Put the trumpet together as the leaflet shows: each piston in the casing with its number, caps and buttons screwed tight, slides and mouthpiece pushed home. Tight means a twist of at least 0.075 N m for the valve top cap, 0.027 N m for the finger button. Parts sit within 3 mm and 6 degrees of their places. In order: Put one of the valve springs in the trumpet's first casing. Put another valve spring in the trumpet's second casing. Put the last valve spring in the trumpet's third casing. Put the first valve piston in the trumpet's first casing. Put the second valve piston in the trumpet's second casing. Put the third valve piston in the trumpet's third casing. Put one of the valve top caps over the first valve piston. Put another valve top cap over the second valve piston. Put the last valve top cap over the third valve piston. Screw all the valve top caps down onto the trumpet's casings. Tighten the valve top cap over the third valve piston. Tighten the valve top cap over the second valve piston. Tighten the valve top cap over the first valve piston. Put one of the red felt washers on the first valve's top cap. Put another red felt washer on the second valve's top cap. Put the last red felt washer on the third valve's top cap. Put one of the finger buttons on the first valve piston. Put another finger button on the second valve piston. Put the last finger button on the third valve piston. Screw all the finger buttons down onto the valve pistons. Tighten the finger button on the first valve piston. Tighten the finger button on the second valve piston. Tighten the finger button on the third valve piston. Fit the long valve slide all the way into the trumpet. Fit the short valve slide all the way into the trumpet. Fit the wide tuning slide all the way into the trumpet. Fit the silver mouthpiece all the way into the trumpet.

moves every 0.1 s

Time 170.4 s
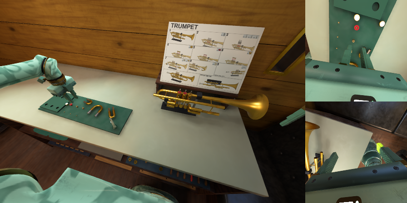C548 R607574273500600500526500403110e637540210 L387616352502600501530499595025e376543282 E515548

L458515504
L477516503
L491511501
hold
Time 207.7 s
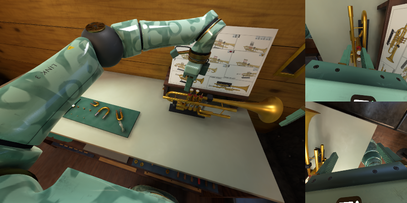C548 R607575273500600500526500403110e637540210 L539580334501600501553499585027e468527313 E515548

L438515505500497500500
L439516504499497500500
L438516504499497501500
L438515505499498501500
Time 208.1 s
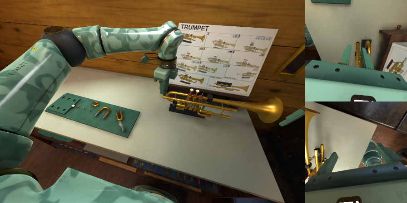C548 R607575273500600500526500403110e637540210 L513586337502600501550499587027e441530318 E515548

L438515505499497501500
L438516504499497501500
L438516504500497501500
L438515504500497501500
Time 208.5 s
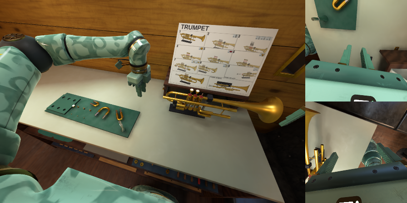C548 R607575273500600500526500403110e637540210 L486593340501600501546499589027e417533314 E515548

L438515505499497500500
L439515505499497500500
L439516505
L440515504500498501500
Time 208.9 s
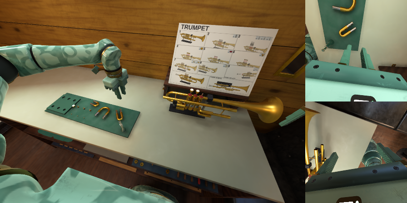C548 R607575273500600500526500403110e637540210 L460599343501600501543499590027e397536304 E515548

L440515504500497501500
L439515505500497501500
L439515505500497500500
L439514505500497500500
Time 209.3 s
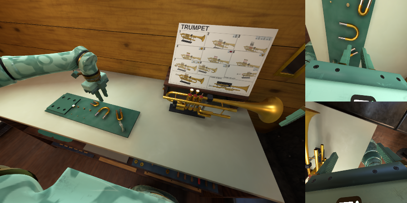C548 R607575273500600500526500403110e637540210 L437605345501600501539499592027e383539292 E515548

L440514505500497501500
L439514505500497501500
L440514505501497500500
L440515504501497500500
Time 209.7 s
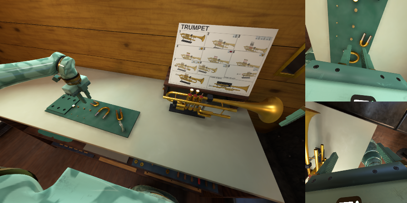C548 R607575273500600500526500403110e637540210 L407613348501600501535499594027e376541282 E515548

L441514505500497501500
L444514505500497501500
L460517504
L478517502
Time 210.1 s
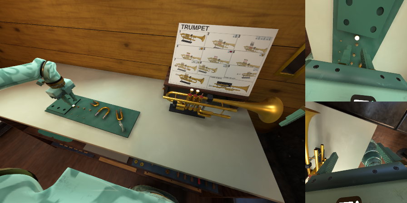C548 R607575273500600500526500403110e638540210 L385620350501600501531499595027e375543280 E515548

L492511501
hold
hold
L500499500
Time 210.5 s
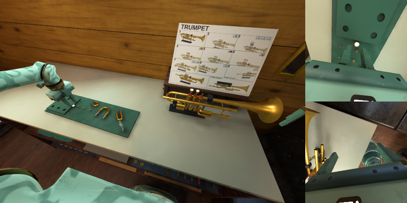C548 R607575273500600500526500403110e637540210 L383622350501600501531499595027e375544281 E515548

L500500500
L499504501
L498509502
L498511501
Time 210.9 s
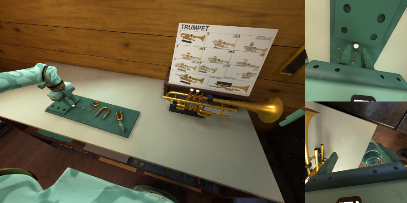C548 R607575273500600500526500403110e637540210 L382625351501600501531499595027e376545282 E515548

L499509500
L500508500
L501507500
L500504500
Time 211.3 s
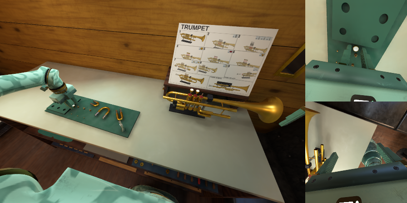C548 R607575273500600500526500403110e637540210 L382629351501600501531499595027e377546283 E515548

L500501499500500500483
hold
hold
hold
L500498500
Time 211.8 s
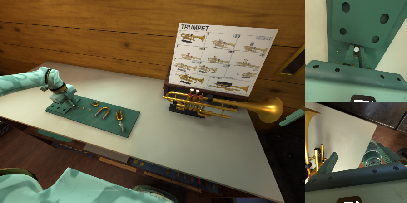C548 R607575273500600500526500403110e637540210 L382629351501600501531499595015e377546283 E515548

L503489500500500500494
L510479499500499500500
L530475497500496500500
L549475496500494500500
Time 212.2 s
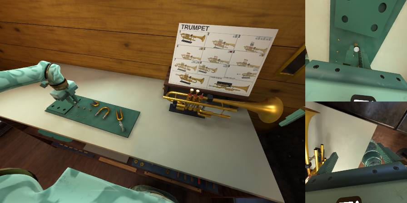C548 R607575273500600500526500403110e638540210 L391620350501600501528499596015e376544281 E515548

L559474496500494500500
L561474495499493500500
L562474495499493500500e511491517
L561475495499493499500
